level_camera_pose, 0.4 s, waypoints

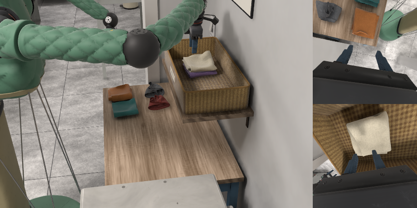R 138 663 1563, -3 98 17, 13 17 -98, 43. L -274 912 2046, 6 91 -42, -99 0 -14, 68. Base. Camera 1871, -2 52 86, 100 3 0
R534666641497598517513517402043 L432728761506591458401500486068 B500500500

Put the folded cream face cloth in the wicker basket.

R532670646499600503513503401043
